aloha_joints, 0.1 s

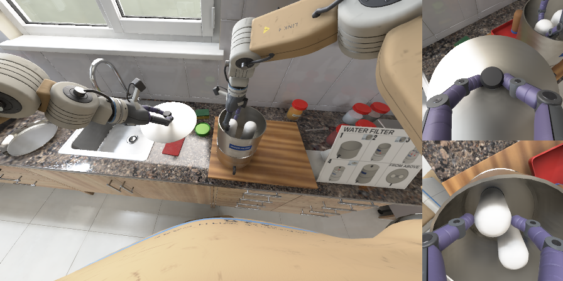R joints 114 -1 -135 73 -52 35 -153, 468 -138 282, 0 -1 -100, 76 -65 1, 46, tips 0 -32 145, 0 31 146. L joints 79 42 -68 124 -64 -24 -156, 447 101 371, 51 -54 -67, -72 -69 0, 20, tips 0 18 145, 0 -18 145. Torso joints 709. Base. Head -7 54. Camera 89 -7 709, 58 -7 -82, -12 -99 0
[1.370, 0.734, -1.194, 2.162, -1.110, -0.424, -2.719, 0.16, 0.000, 0.018, 0.145, 0.000, -0.018, 0.145, 1.989, -0.012, -2.361, 1.282, -0.900, 0.603, -2.667, 0.37, 0.000, -0.032, 0.145, 0.000, 0.031, 0.146, 0.709, 0.000, 0.000, 0.000, -0.120, 0.949]

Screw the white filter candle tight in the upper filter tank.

[1.371, 0.734, -1.193, 2.162, -1.110, -0.424, -2.718, 0.04, 0.000, -0.010, 0.132, 0.000, 0.023, 0.120, 1.989, -0.008, -2.372, 1.290, -0.877, 0.602, -2.717, 0.24, 0.000, -0.028, 0.145, 0.000, 0.023, 0.145, 0.709, 0.000, 0.000, 0.000, -0.119, 0.948]
